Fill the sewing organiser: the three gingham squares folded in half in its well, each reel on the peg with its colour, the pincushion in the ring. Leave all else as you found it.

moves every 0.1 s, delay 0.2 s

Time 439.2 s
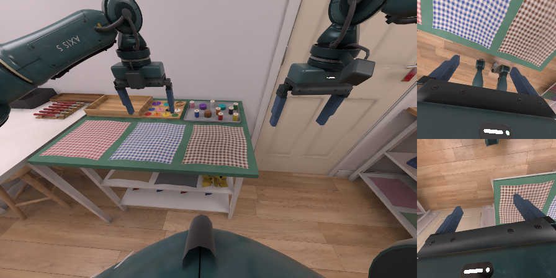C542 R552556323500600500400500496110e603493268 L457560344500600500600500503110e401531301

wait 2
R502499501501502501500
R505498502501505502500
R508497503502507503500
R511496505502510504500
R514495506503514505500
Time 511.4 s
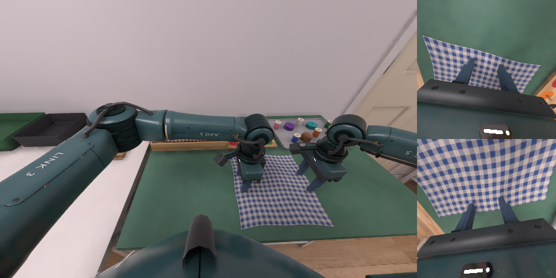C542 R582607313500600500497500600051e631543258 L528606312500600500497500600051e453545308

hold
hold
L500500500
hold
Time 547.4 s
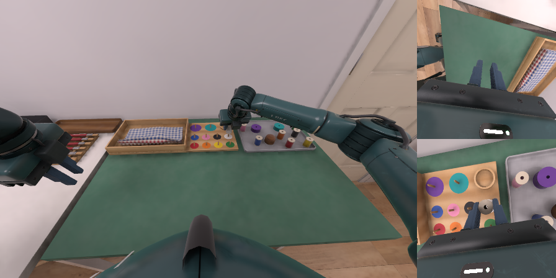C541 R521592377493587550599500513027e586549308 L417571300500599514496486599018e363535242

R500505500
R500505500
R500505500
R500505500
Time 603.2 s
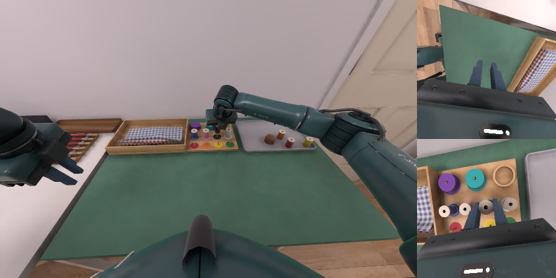C541 R508591376493587550599500513027e576548312 L417571300500599514496486599018e363535242

R500505500
R500505500
R500506500
R500505500
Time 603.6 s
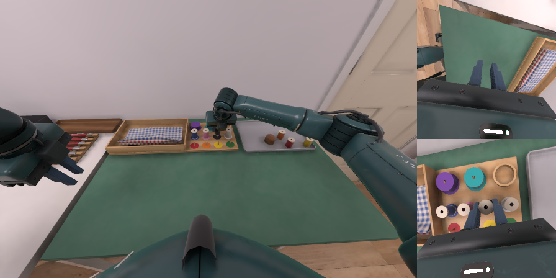C541 R508594376493587549599500513027e576549312 L417571300500599514496486599018e363535242

R500505500
R500504500
R500504500
R500503500
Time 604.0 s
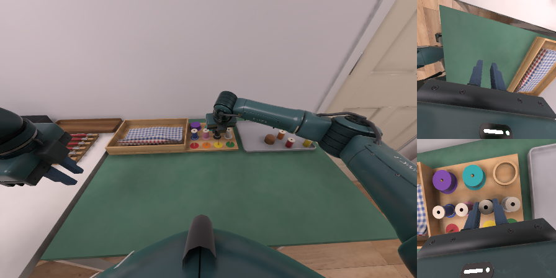C541 R508596376493587549599500513027e576550312 L417571300500599514496486599018e363535242

R500502500
hold
hold
hold
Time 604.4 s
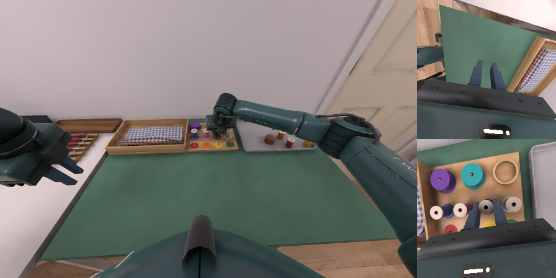C541 R508597376493587550599500513027e576550312 L417571300500599514496486599018e363535242

R500500499500500500507
hold
hold
hold
hold
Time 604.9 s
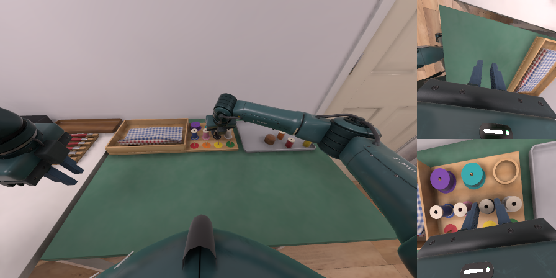C541 R508597376493587550599500513034e576550312 L417571300500599514496486599018e363535242

hold
R500494500
R500486500
R502478500
R507475500
R519482497
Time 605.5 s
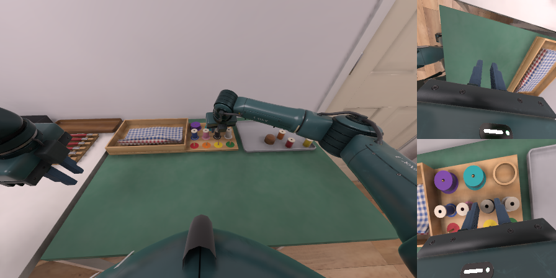C541 R508593376493587549599500513034e577549312 L417571300500599514496486599018e363535242

R531492495500501500500
R538498494500502500500
R538500494
R538500494500502500500
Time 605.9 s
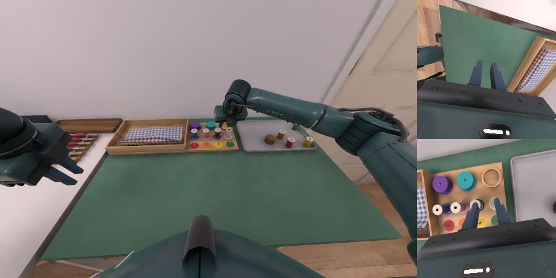C541 R518587375494586550599500512034e584546310 L417571300500599514496486599018e363535242

R538500495
R537500495499501499500
R537501494499501500500
R537501493500502500500
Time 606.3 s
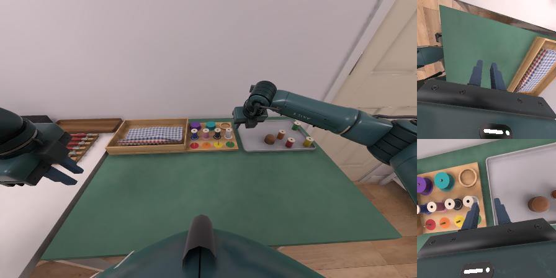C541 R535587372495586550600500509034e597546303 L417571300500599514496486599018e363535242

R538501493
R537502494500501500500
R538504493499501500500e522495477
R538504492499501500500
